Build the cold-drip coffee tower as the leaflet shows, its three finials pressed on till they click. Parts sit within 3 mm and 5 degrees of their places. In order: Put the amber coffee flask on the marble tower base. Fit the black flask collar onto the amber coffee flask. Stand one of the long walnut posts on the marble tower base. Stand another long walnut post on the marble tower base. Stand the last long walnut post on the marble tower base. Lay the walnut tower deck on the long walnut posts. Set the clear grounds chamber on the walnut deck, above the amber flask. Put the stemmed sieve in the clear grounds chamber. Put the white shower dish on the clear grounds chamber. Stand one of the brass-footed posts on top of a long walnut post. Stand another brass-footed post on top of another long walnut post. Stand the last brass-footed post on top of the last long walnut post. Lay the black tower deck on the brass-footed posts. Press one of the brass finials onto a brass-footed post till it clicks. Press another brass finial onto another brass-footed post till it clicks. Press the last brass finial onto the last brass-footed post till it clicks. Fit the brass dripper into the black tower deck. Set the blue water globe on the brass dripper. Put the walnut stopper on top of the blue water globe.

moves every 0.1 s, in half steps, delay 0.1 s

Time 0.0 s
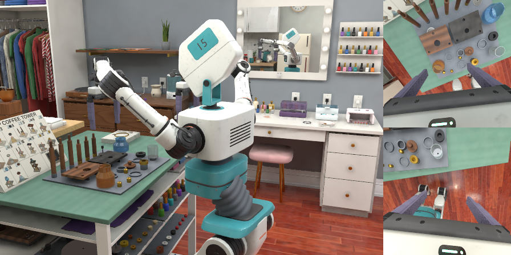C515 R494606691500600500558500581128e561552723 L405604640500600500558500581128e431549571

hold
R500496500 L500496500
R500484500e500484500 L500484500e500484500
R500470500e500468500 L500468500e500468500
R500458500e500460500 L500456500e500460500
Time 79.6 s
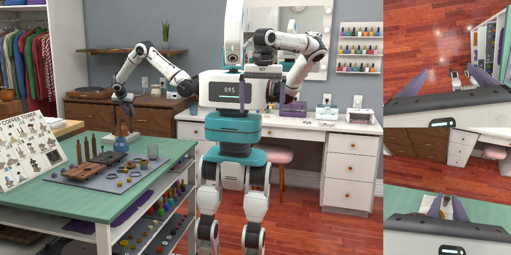C515 R403629814517579559596501471032e438527742 L562577577500600500405500531128e621522623

R489426491500492500540e536460494
R472432474497482499540e537462491
R453446457496472499540e533466491
R446462449493466498533e526474491
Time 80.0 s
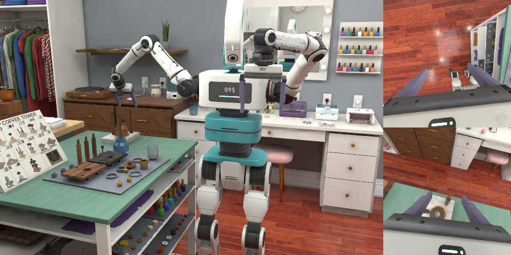C515 R399614810511580559598500481106e445519740 L563577577500600500405500531128e620522623

R447474446493464498500
R449482444493464498500
R449486444493464498500
R453490442495466498500
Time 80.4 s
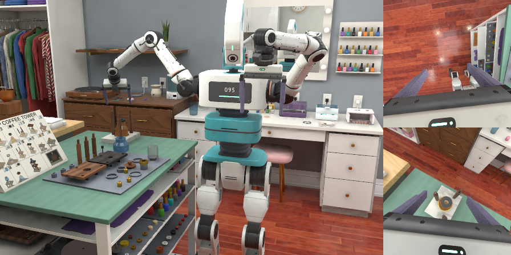C515 R387608797496583556600498509128e450514739 L562577577500600500405500531128e620522623

R456496441495466498500e521500535
R458496440495466498500e529512570
R460494440495466498500e521516560
R461496437494464496500e507510527
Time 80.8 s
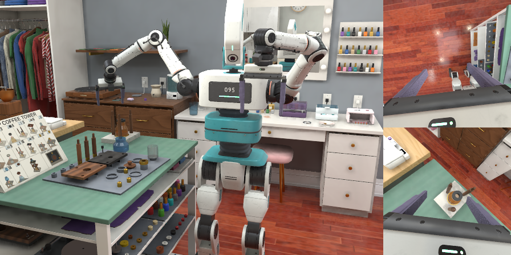C515 R378607786485585551595497532128e454514747 L562577577500600500405500531128e620522623

R462500433494464496500
R463500430494464496500
R467502429496464495500
R469502430496464495500
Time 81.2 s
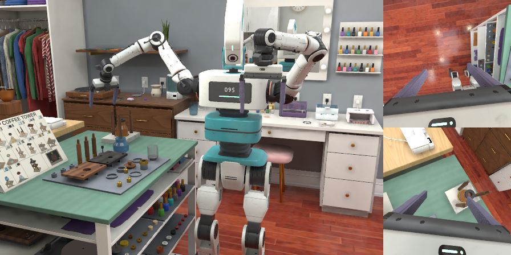C515 R370607771475587542582496557128e455516751 L562577577500600500405500531128e621522623

R471504430496464495500
R473504429496464495500
R476506426498464494500
R478506425498464494500
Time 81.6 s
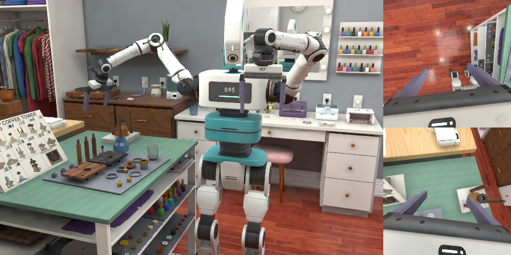C515 R363607753468590531560494580128e452519752 L562577577500600500405500531128e621522623

R481508426498464494500e482512498
R485508425498464494500e482512496
R486508424498464494500e480516496
R488510424498464494500e479518495
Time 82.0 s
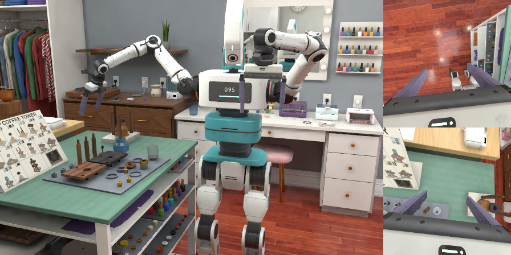C515 R359609736465591520534492594128e448522751 L562577577500600500405500531128e621522623

R493512424500464494500
R495512424500464494500
R495512424500464494500
R499514424502464495500
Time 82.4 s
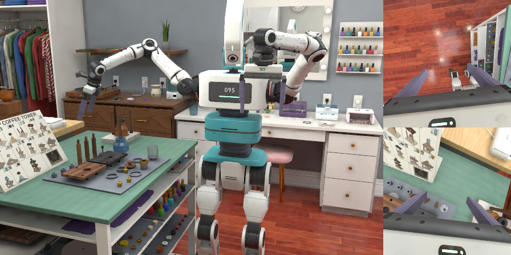C515 R358612718466593511507491599128e443526750 L562577577500600500405500531128e620522623

R502516425502464495500
R503516423502464495500
R505516424502464495500e474520479
R510518425502464495500e473520478
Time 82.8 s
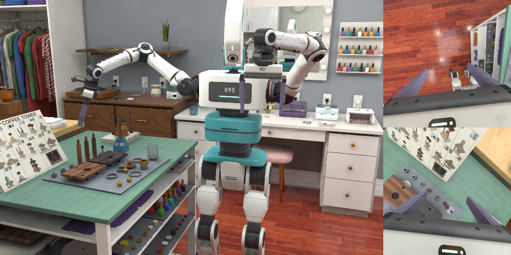C515 R359615701468595504478489597128e436531747 L562577577500600500405500531128e620522623

R512520424502464495500e473524478
R512522426502464495500e473526476
R514524425502464495500
R517526426503464497500
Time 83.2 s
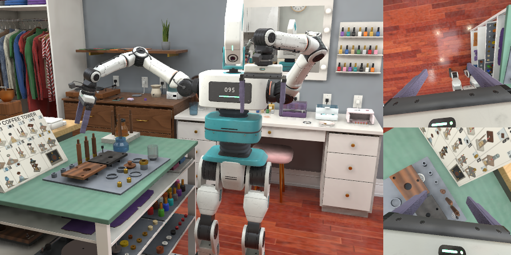C515 R361620685472596498452488587128e430536741 L562577577500600500405500531128e621522623

R521528427505464496500
R523530426505466496500
R524536428503466497500e480522460
R526542429504464499500
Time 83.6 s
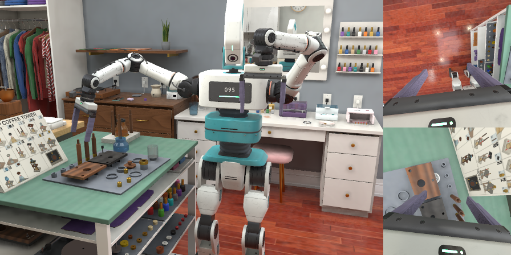C515 R366625670475597495432486572128e424543734 L562577577500600500405500531128e621522623

R528544429504462499500
R530556433506464498500
R527566438504468499500
R522566454502476499500
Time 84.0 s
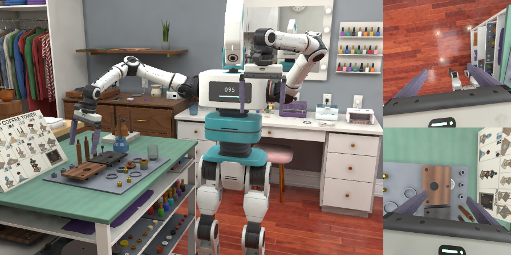C515 R373638653479598493413485547128e421547722 L562577577500600500405500531128e621522623

R514560472500486500500
R506544485500492500500
R502528495
R501514497497500499500
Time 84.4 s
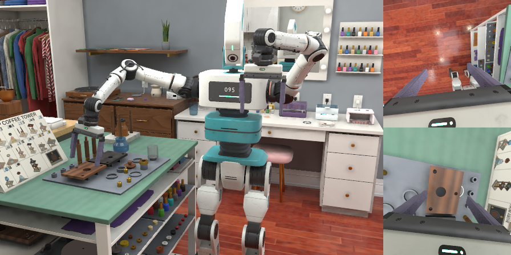C515 R375650648480598493409484538128e420550713 L562577577500600500405500531128e621522623

hold
hold
hold
hold
R504514499
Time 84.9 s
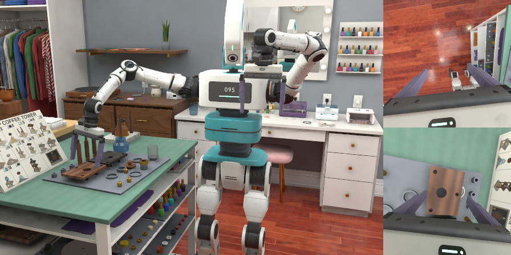C515 R376651648481598492409485538128e420551713 L562577577500600500405500531128e621522623

R507530495
R501538497
R496538501
R496532501
